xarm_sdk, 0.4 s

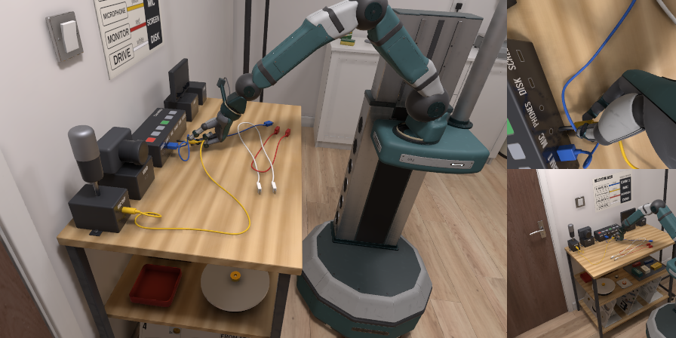R 177 -682 41, 36 -87 -34, -32 23 -92, 1, tips 14 35 125, 16 58 127, 7 45 65. Base. Camera 1029 -414 525, -83 -8 -55, -12 99 5
arm.set_servo_cartesian([176.8, -681.9, 41.2, -110.4, -11.3, -153.1])
arm.set_gripper_position(12)
arm.move_thumb(13.8, 34.9, 125.4)
arm.move_index(15.7, 57.6, 127.1)
arm.move_middle(6.6, 44.8, 64.6)
base.move(0.0, 0.0, 0.0)

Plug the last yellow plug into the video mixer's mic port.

arm.set_servo_cartesian([176.8, -661.5, 40.8, -121.7, -7.6, -150.9])
arm.set_gripper_position(0)
arm.move_thumb(15.7, 46.4, 122.3)
arm.move_index(17.8, 45.5, 123.6)
arm.move_middle(6.7, 44.8, 64.3)
